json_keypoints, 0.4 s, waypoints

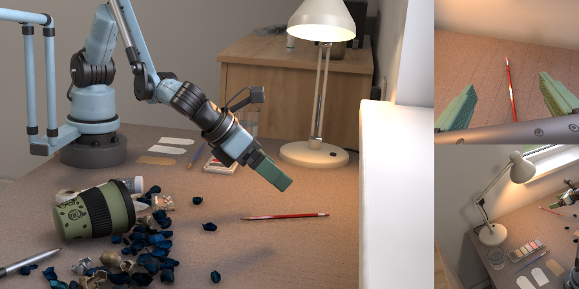R 447 -218 93, 69 33 -64, 43 -90 0, 94. Camera 560 -1279 469, -19 94 -29, 98 22 4
{"arm": {"points": [364.4, -257.4, 170.6, 422.8, -166.7, 93.2, 471.8, -269.4, 93.4]}}

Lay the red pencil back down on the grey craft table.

{"arm": {"points": [359.4, -260.2, 175.5, 417.9, -169.3, 98.3, 466.9, -272.0, 98.4]}}
